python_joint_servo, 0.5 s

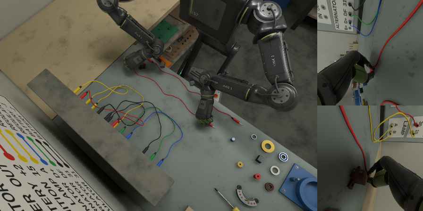R joints 89 29 -134 124 32 -108 93, 392 -261 12, 3 -75 -67, 100 1 3, 0, tips 14 38 124, 15 61 127, 7 44 67, -10 40 60, -21 40 54. L joints 81 46 -121 128 21 -103 81, 395 286 12, 2 64 -77, -100 0 -3, 1, tips 14 -37 123, 16 -60 124, 7 -45 63, -10 -43 56, -22 -42 51. Torso joints 456. Base. Camera 732 302 922, -26 -27 -93, -64 77 -5
right.servo_j([1.548, 0.504, -2.330, 2.164, 0.558, -1.889, 1.617])
right.gripper.move(0.000)
right.move_thumb(0.014, 0.038, 0.124)
right.move_index(0.015, 0.061, 0.127)
right.move_middle(0.007, 0.044, 0.067)
right.move_ring(-0.010, 0.040, 0.060)
right.move_little(-0.021, 0.040, 0.054)
left.servo_j([1.413, 0.805, -2.104, 2.233, 0.363, -1.798, 1.410])
left.gripper.move(0.001)
left.move_thumb(0.014, -0.037, 0.123)
left.move_index(0.016, -0.060, 0.124)
left.move_middle(0.007, -0.045, 0.063)
left.move_ring(-0.010, -0.043, 0.056)
left.move_little(-0.022, -0.042, 0.051)
torso.move(0.456)
base.move(0.000, 0.000, 0.000)

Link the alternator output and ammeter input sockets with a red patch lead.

right.servo_j([1.543, 0.508, -2.333, 2.161, 0.562, -1.874, 1.613])
right.move_thumb(0.016, 0.049, 0.121)
right.move_index(0.018, 0.046, 0.122)
right.move_middle(0.007, 0.045, 0.063)
right.move_ring(-0.011, 0.042, 0.057)
right.move_little(-0.021, 0.041, 0.051)
left.servo_j([1.409, 0.807, -2.107, 2.229, 0.368, -1.786, 1.408])
left.gripper.move(0.006)
left.move_thumb(0.014, -0.033, 0.123)
left.move_index(0.016, -0.064, 0.125)
left.move_little(-0.021, -0.041, 0.051)
